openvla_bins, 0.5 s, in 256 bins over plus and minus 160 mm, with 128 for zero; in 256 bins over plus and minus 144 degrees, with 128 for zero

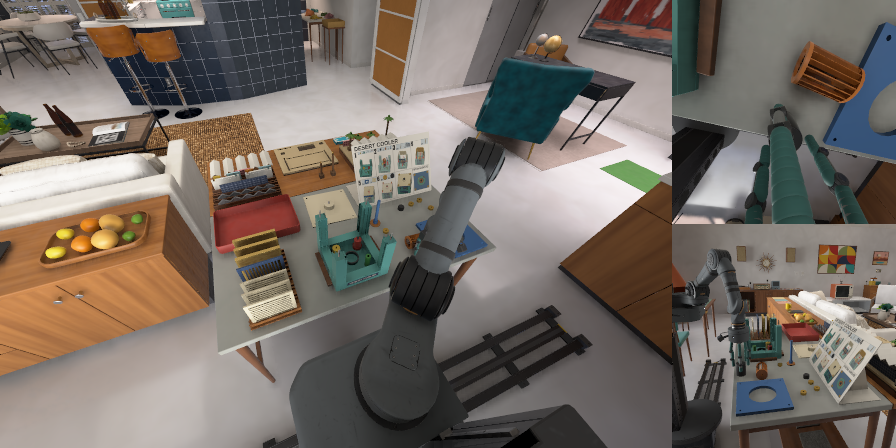R 356 135 959, 0 67 74, 16 -73 66, 70. Base. Camera 853, 0 -67 -74

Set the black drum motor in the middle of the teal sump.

128 128 128 128 128 128 43 128 128 128
